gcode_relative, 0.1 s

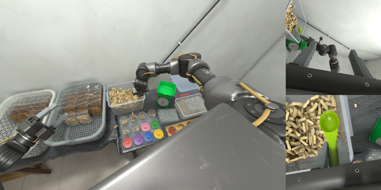R 582 -275 185, 34 -11 -93, -23 -97 2, 19. L 512 166 411, 50 -86 0, 0 0 100, 75. Base. Head -30 52. Camera 116 -37 838, 53 -31 -79, -50 -87 0

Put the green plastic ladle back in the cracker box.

T1 G91 G1 X-1.0 Y-5.3 Z-0.2 A0.0 B0.0 C0.0 S11.1
